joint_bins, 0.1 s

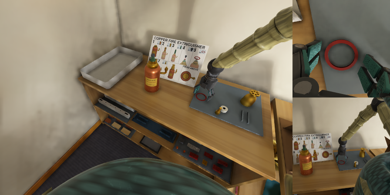R joints 128 14 11 97 -31 -35 61, 782 -251 32, 0 0 -100, -64 -77 0, 89. Torso joints 569. Camera 128 15 656, 66 13 -74, 20 -98 0

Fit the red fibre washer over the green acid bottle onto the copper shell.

127 128 128 128 128 129 128 141 128
